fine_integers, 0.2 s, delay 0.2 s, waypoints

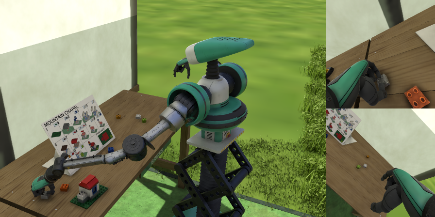R 440 -349 1093, 0 0 -100, 92 39 0, 49, tips 15 3 124, 15 91 125, 7 44 74, -10 40 66, -22 39 59. L 454 715 795, 6 -9 -99, -85 -52 0, 8, tips 18 -30 106, 18 -62 108, 6 -44 72, -10 -40 64, -21 -39 58. Base. Camera -656 1312 1798, 54 -72 -43, -79 -61 3
44048,-34888,109271,17313,26215,50,4877,1492,345,12433,1483,9090,12493,660,4356,7413,-980,4041,6612,-2162,3866,5937,45402,71482,79469,26951,-15067,1443,771,1778,-3013,10626,1803,-6200,10770,645,-4368,7208,-976,-3998,6407,-2118,-3938,5774,0,0,0

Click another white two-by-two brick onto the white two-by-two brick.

44046,-34899,109269,17316,26246,-33,4885,1462,374,12482,1480,9072,12494,661,4356,7423,-982,4046,6625,-2144,3838,5935,45290,71467,81048,26948,-15066,1432,0,1867,-3844,10333,1990,-5314,10383,647,-4370,6736,-971,-3992,5983,-2042,-3939,5503,16,-33,-1
